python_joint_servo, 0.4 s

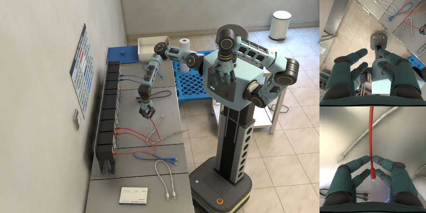R joints 26 85 -52 114 74 -68 44, 360 -395 952, 0 -1 -100, 97 -23 0, 3, tips 18 -13 130, 19 6 129, -19 13 130, -19 -13 130. L joints 168 30 -119 83 -27 115 -40, 316 156 1500, 0 0 -100, 0 -100 0, 22, tips 19 19 131, 19 -19 131, -19 -19 131, -19 19 132. Torso joints 838. Base. Camera 1188 807 2325, -46 -59 -67, -76 65 -6
right.servo_j([0.454, 1.492, -0.916, 1.990, 1.294, -1.193, 0.760])
right.gripper.move(0.003)
right.move_thumb(0.018, -0.013, 0.130)
right.move_index(0.019, 0.006, 0.129)
right.move_middle(-0.019, 0.013, 0.130)
right.move_ring(-0.019, -0.013, 0.130)
left.servo_j([2.938, 0.517, -2.085, 1.446, -0.474, 2.010, -0.701])
left.gripper.move(0.022)
left.move_thumb(0.019, 0.019, 0.131)
left.move_index(0.019, -0.019, 0.131)
left.move_middle(-0.019, -0.019, 0.131)
left.move_ring(-0.019, 0.019, 0.132)
torso.move(0.838)
base.move(0.000, 0.000, 0.000)

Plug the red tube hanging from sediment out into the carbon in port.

right.servo_j([0.738, 1.230, -0.910, 1.821, 1.271, -1.502, 0.148])
right.gripper.move(0.000)
right.move_thumb(0.018, -0.003, 0.125)
right.move_index(0.019, -0.008, 0.121)
right.move_middle(-0.019, -0.002, 0.122)
right.move_ring(-0.019, 0.004, 0.123)
left.servo_j([2.940, 0.520, -2.084, 1.450, -0.472, 2.009, -0.699])
left.move_thumb(0.019, 0.019, 0.132)
